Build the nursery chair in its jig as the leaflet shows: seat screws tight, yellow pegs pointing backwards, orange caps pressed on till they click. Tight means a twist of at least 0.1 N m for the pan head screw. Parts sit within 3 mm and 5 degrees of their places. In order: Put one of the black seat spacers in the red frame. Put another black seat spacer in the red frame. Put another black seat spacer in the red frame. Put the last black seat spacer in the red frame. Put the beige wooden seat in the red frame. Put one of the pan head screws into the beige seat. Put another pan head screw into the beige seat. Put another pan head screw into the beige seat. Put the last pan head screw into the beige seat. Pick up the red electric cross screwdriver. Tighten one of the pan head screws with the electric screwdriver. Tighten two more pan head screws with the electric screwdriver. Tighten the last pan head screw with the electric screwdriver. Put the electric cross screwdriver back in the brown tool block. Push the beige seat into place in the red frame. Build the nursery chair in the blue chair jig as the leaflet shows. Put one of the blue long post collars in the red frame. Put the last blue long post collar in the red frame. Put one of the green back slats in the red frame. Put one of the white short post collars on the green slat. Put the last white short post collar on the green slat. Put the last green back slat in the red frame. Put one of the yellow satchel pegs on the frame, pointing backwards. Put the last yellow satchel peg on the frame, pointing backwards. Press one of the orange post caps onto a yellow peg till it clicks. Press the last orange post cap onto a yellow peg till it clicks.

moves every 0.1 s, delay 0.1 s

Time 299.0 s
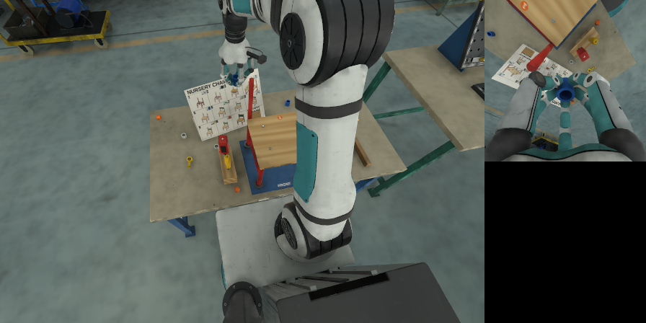C562 R498630408499600500400499496024t500480647i520494647m512516647r489516647l481494646e527536315 E488562

R532493517
R522497511
R512499504
hold
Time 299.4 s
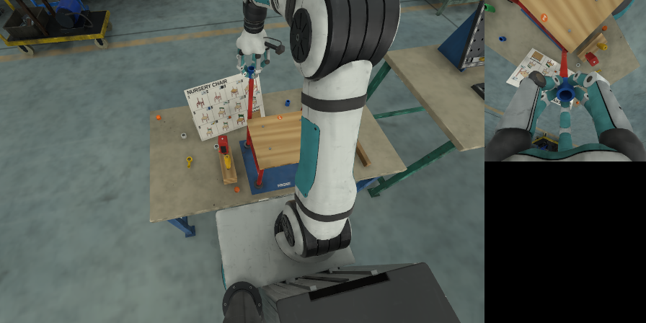C562 R510628415499600500400499496024t500480647i520494647m512516647r489516647l481494646e531538319 E488562

hold
hold
hold
R501499500
R501501500
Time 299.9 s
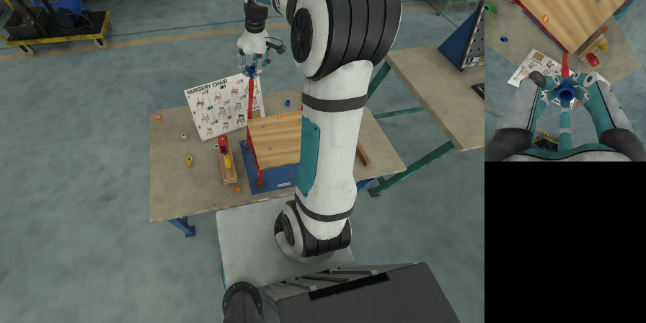C562 R510628415500600500400500496024t500480647i520494647m512516647r489516647l481494646e531538319 E488562

R500504500500501500500
R500507500
R500509500
R501510499
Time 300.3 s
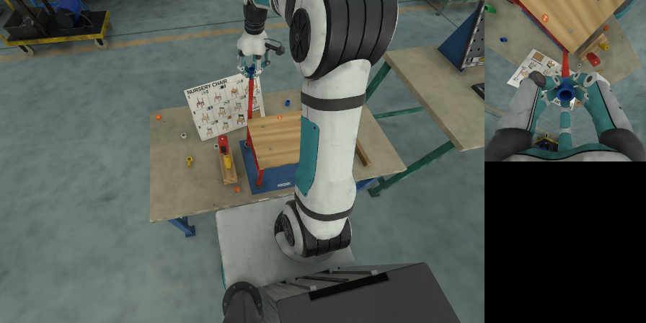C562 R510630416500600500400500497024t500480647i520494647m512516647r489516647l481494646e531538320 E488562

R501511499i490503494m494491494r507492495l508502496
R502513499500500501500
R502516499500500503500
R503517499500500507500
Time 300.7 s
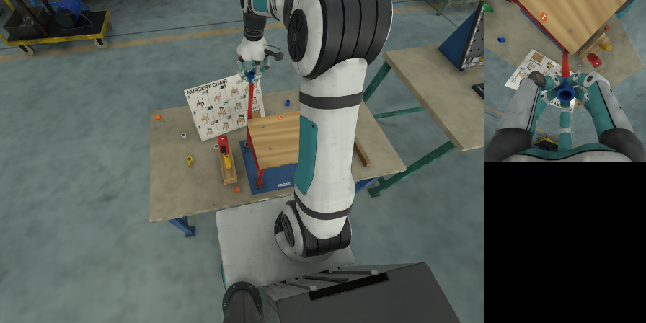C562 R509635416499600500400499497024t500480647i520493647m512516647r489516647l482493646e530539321 E488562

R504517499500500513500
R504516499500500518500
R504516499500500519500
R504517499499500519500
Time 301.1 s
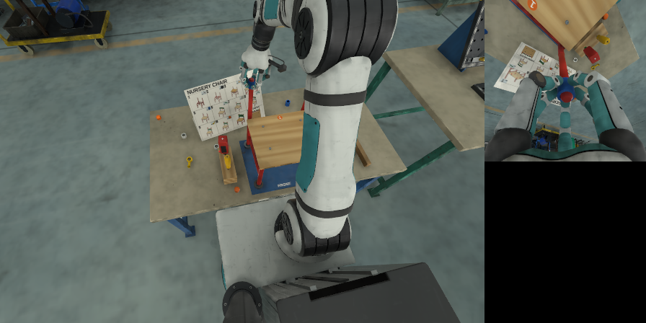C562 R510642416482598500402482497024t500480647i520494646m512517647r489516647l482494646e534540323 E488562

R503517499499500519500
R503518499499500519500
R502520499500500518500i490501496r508490494l506502498
R501525499500500514500
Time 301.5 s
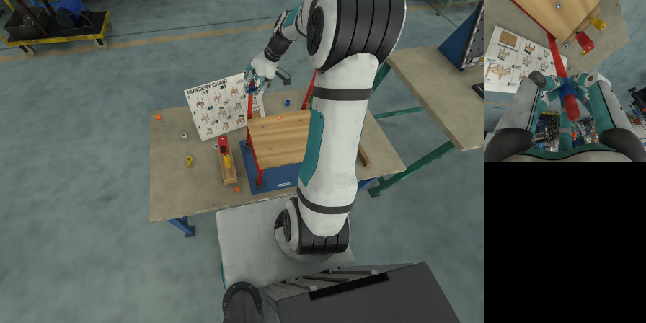C562 R510649416456590499410456498025t500482645i520495646m513518648r488517648l482495645e539543328 E488562

R500531499
R499535499t500504499m491488493r510489492
R499536499
R499533498
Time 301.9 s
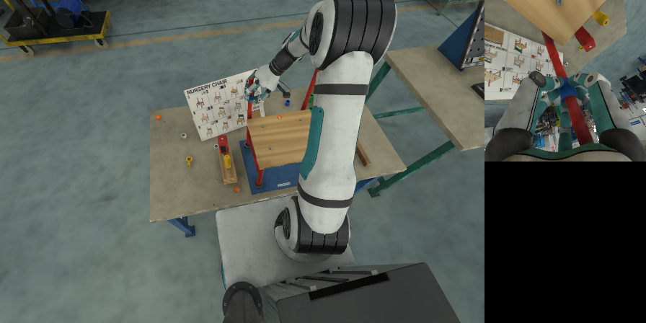C562 R510662416446584498416446497027t500482645i520495646m515518648r487518649l482496646e541548335 E488562

R499528498m489489492r511490492l506500497
R499522498
R499515498
R499509498t501504499i491502497m488489493l505500498
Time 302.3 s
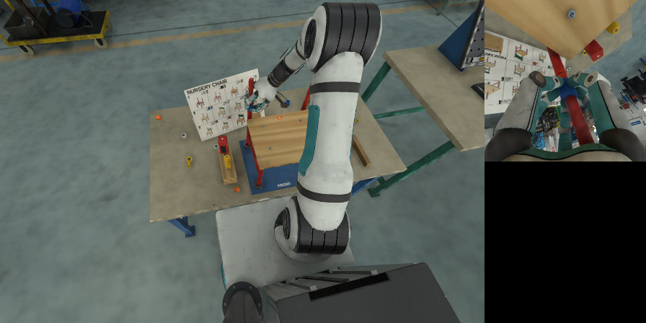C562 R510674416446584499416446498027t500481646i520494646m515518648r488518648l483495646e542554340 E488562

R499506499
hold
hold
hold
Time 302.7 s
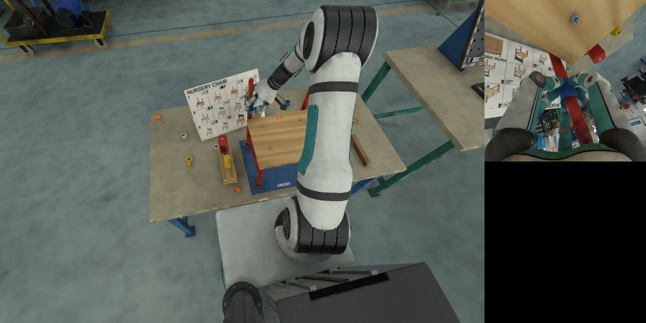C562 R511677416446584499416446498027t500481646i520495647m514519648r487518648l482495646e542555341 E488562

hold
R500499499500500500500
hold
hold
hold
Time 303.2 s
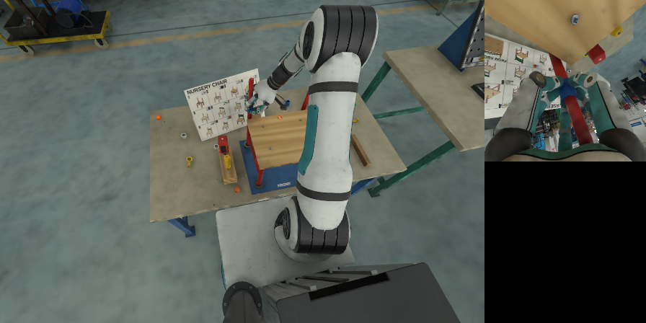C562 R511677416447585498415447498027t500481646i519495647m514519648r487518648l482495646e542555341 E488562

R501499499500500500500i492502496r512490492l504501498
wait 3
Rt500502499i494501498m492492495r509492495l503501499
Rt500501500i498500500m498498499r503498499l501500500
Rt500499500i501500500m500501500r500501500l499500500
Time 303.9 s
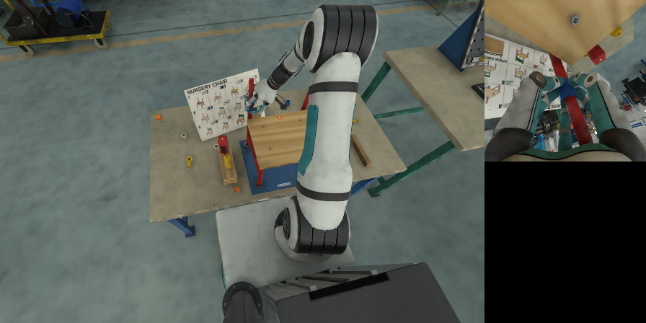C562 R511677416448585498415448498027t500481646i520495647m514519648r487518649l482495646e542555341 E488562

hold
Rt500499500m500500499r500500499
Rt500498500i501499500m500500499r500500499l499499500
R500499499t500496500i503498500m502502499r498502499l497498500
Rt500491500i507497499m503505498r496506498l493497500
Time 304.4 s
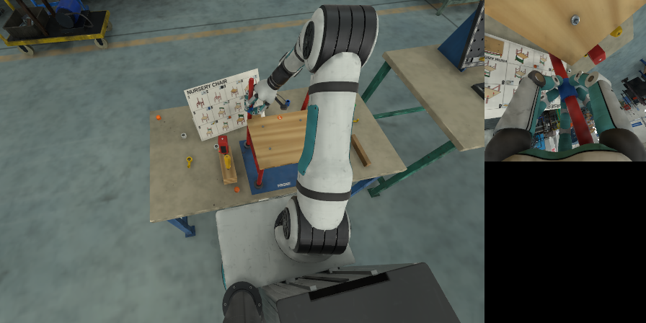C562 R511677415447585498415447498032t500479646i521495647m515521648r485520649l480495646e542555341 E488562

Rt500489500i509496499m504506498r495508498l490496500
Rt500489500i511496500m505507499r495508499l488495500
Rt500489501i511496501m505507500r494508500l488495501
Rt500492500m504506500
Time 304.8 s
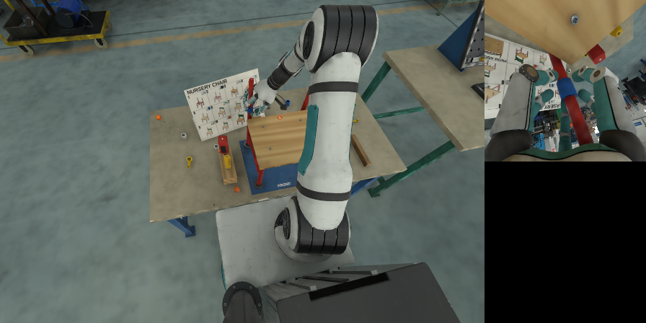C562 R511677415447585498415447498051t500467646i531491646m520527646r480527647l470491646e542555341 E488562

hold
Ri502499500
R501498499
R505492499500500502500
R510484499
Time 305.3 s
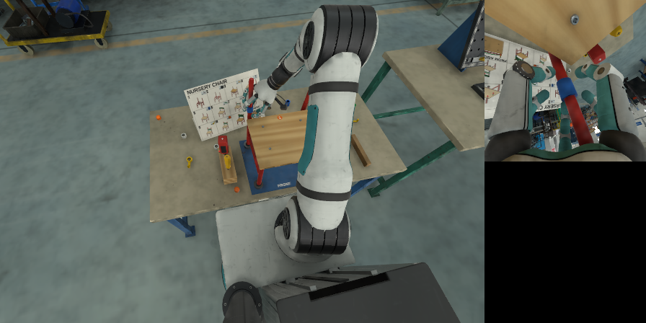C562 R511676415447585498415447498062t500461646i537488647m523532646r477532647l464488647e542555341 E488562

R517473500
R523464500
R527459500
R526457500
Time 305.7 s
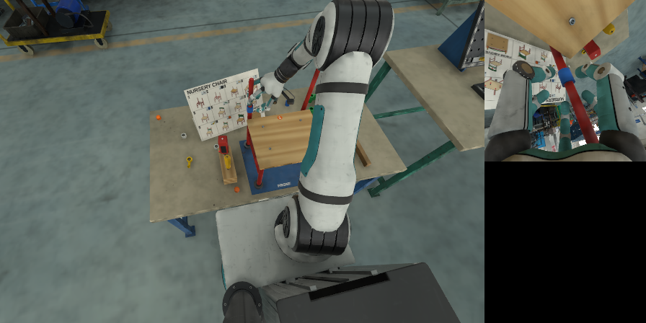C562 R518666416446584499416446498063t500461646i537488647m523532646r477532647l464488647e545550336 E488562

R521456500500500498500
R515458501500501497500t500501500m500499500r501500500
R510467501500501497500
R506479500500501497500
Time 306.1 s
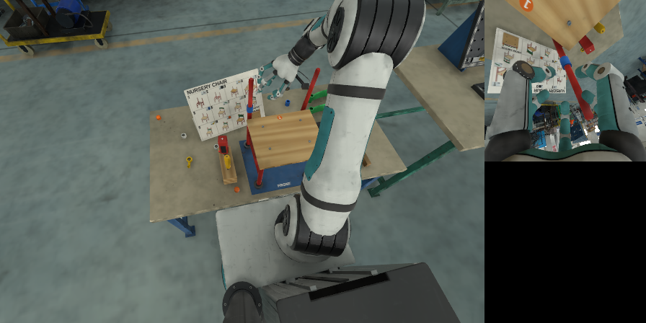C562 R527647416448585499415448498063t500461646i537488647m523532646r477532647l464488647e547544329 E488562

R503489499
R501496499
hold
hold
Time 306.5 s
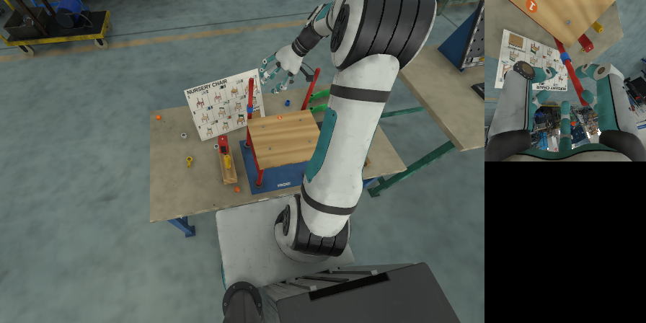C562 R528642417450587500413450499061t500462646i537488647m523531646r478532647l464488647e547542326 E488562

R500499499
hold
R499499498
hold
hold
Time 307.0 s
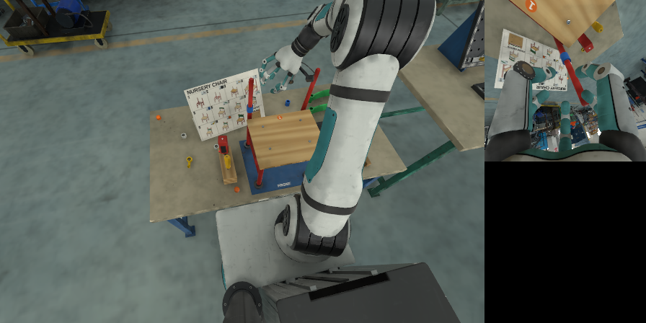C562 R528642417450587500413450499061t500462646i537488647m523531646r478532647l464488647e547542326 E488562

hold
B502498500
B506492500
R501500500 B512484500
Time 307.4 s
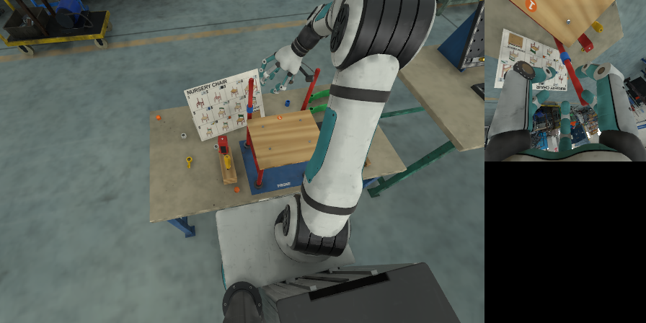C562 R528642417450587500413450499061t500462646i537488647m523531646r478532647l464488647e547542326 E488562

B519476500
B525469500
B529463500
B533457500
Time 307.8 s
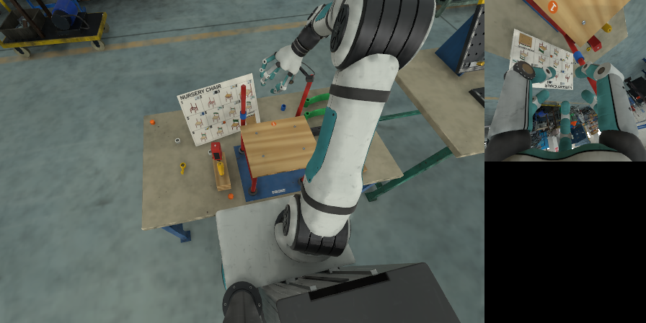C562 R528642417450587500413450499061t500462646i537488647m523531646r478532647l464488647e546542325 E488562

B537453501
B540450501
B542447500
B543446500
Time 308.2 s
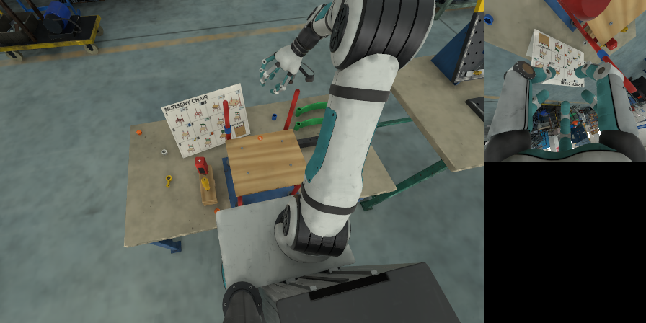C562 R528642417450587500413450499061t500462646i537488647m523531646r478532647l464488647e545542324 E488562

B542446500
B541448500
B539451500
B536455500
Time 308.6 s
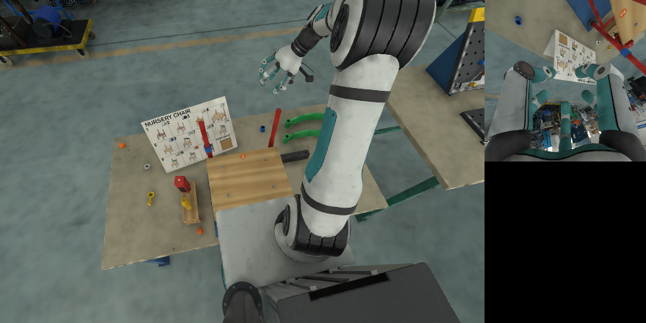C562 R528642416450586500414450499061t500462646i537488647m523531646r478532647l464488647e544542323 E488562

B532459500
B527465500
B522472500
B516479500
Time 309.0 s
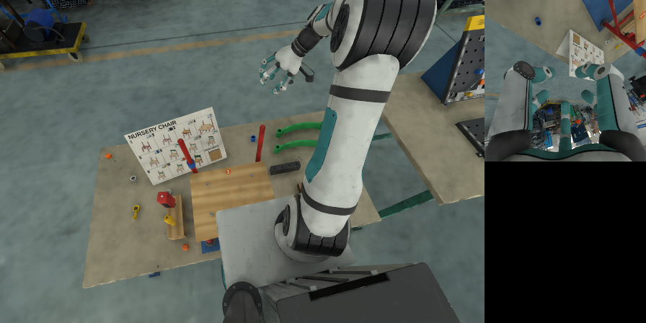C562 R528642416450586500414450499061t500462646i537488647m523531646r478532647l464488647e545542324 E488562

B510487500
hold
hold
hold
